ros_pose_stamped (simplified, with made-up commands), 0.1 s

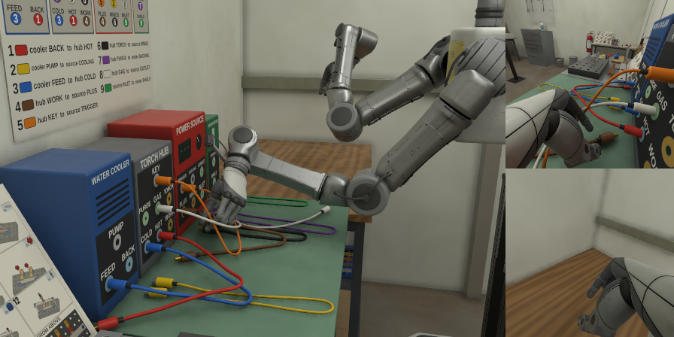R 504 -442 293, 37 21 -91, 43 -90 -3, 18, tips 15 27 134, 16 75 136, 7 47 80, -11 43 71. L 685 392 76, 50 35 -79, 60 -80 2, 12, tips 15 -30 134, 16 -70 135, 7 -47 80, -11 -43 72. Base. Camera 330 1410 507, 22 -94 -27, -97 -23 0
right_pose: {position: {x: 0.5043, y: -0.4420, z: 0.2927}, orientation: {x: -0.952, y: -0.215, z: -0.207, w: 0.063}}
right_gripper: {position: 0.0176}
right_thumb: {thumb_x: 0.0148, thumb_y: 0.0274, thumb_z: 0.1338}
right_index: {index_x: 0.0164, index_y: 0.0754, index_z: 0.1355}
right_middle: {middle_x: 0.0067, middle_y: 0.0469, middle_z: 0.0803}
right_ring: {ring_x: -0.0105, ring_y: 0.0433, ring_z: 0.0713}
left_pose: {position: {x: 0.6851, y: 0.3918, z: 0.0765}, orientation: {x: -0.897, y: -0.304, z: -0.308, w: 0.091}}
left_gripper: {position: 0.0120}
left_thumb: {thumb_x: 0.0152, thumb_y: -0.0305, thumb_z: 0.1342}
left_index: {index_x: 0.0163, index_y: -0.0704, index_z: 0.1350}
left_middle: {middle_x: 0.0066, middle_y: -0.0470, middle_z: 0.0804}
left_ring: {ring_x: -0.0108, ring_y: -0.0434, ring_z: 0.0716}
base: {forward: 0.0000, left: 0.0000, turn_left: 0.000}

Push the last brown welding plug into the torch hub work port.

right_pose: {position: {x: 0.5044, y: -0.4420, z: 0.2927}, orientation: {x: -0.952, y: -0.215, z: -0.207, w: 0.062}}
right_thumb: {thumb_x: 0.0146, thumb_y: 0.0275, thumb_z: 0.1338}
right_index: {index_x: 0.0160, index_y: 0.0755, index_z: 0.1359}
right_middle: {middle_x: 0.0067, middle_y: 0.0470, middle_z: 0.0800}
right_ring: {ring_x: -0.0105, ring_y: 0.0433, ring_z: 0.0711}
left_pose: {position: {x: 0.6967, y: 0.4007, z: 0.0671}, orientation: {x: -0.896, y: -0.308, z: -0.307, w: 0.093}}
left_thumb: {thumb_x: 0.0154, thumb_y: -0.0303, thumb_z: 0.1343}
left_index: {index_x: 0.0163, index_y: -0.0710, index_z: 0.1352}
left_middle: {middle_x: 0.0063, middle_y: -0.0469, middle_z: 0.0801}
left_ring: {ring_x: -0.0108, ring_y: -0.0434, ring_z: 0.0713}
base: {forward: 0.0001, left: -0.0001, turn_left: 0.000}
